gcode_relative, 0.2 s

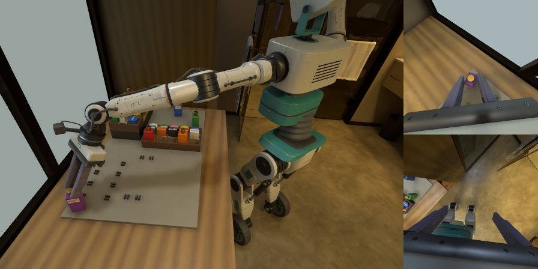R 362 -87 442, 0 0 -100, 0 -100 0, 128. L 78 953 108, -11 51 -85, 98 21 1, 37. Base. Camera -470 880 664, 64 -47 -61, -55 -83 6

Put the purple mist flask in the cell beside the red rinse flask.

T2 G91 G1 X-0.2 Y-0.4 Z-0.2 A0.0 B0.0 C0.0 S15.2
